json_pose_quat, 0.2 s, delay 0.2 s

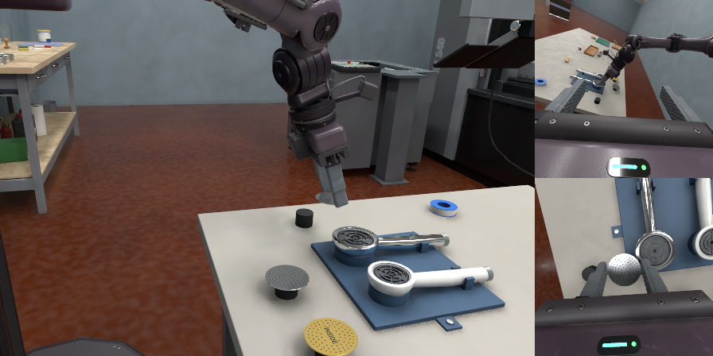R 484 -407 97, 32 -6 -94, -21 -98 0, 49. L 530 34 359, -19 -98 -7, -93 16 33, 110. Camera 112 -932 356, 41 84 -35, 91 -42 4
{"right": {"position": [0.484, -0.407, 0.097], "rotation": [0.016, 0.981, -0.104, 0.165], "gripper": 0.049}, "left": {"position": [0.530, 0.034, 0.359], "rotation": [0.590, 0.553, -0.479, 0.341], "gripper": 0.110}}

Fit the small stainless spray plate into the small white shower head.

{"right": {"position": [0.483, -0.503, 0.096], "rotation": [0.030, 0.971, -0.175, 0.161], "gripper": 0.047}, "left": {"position": [0.530, 0.034, 0.358]}}
